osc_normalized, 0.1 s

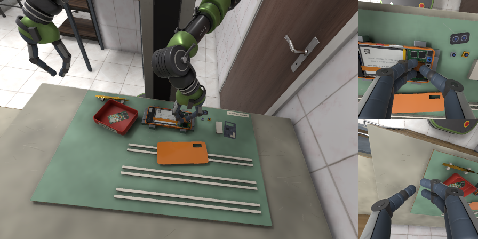R 383 -301 980, 25 8 -97, -32 95 0, 8, tips 0 -13 145, 12 12 147, -12 12 147. L 436 122 887, 0 0 -100, 3 100 0, 3, tips 0 11 146, 12 -9 147, -12 -10 147. Base. Camera 797 59 1388, -57 7 -82, -6 99 13

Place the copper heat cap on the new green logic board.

[0.000, 0.000, 0.000, 0.000, 0.000, 0.000, 0.88, 0.000, 0.000, 0.000, 0.000, 0.000, 0.000, 0.000, 0.000, 0.000, 0.000, 0.000, 0.000, 0.000, 0.000, 0.000, 1.00, 0.000, 0.033, 0.015, 0.000, -0.025, 0.013, 0.000, -0.024, 0.008, 0.000, 0.000, 0.000]
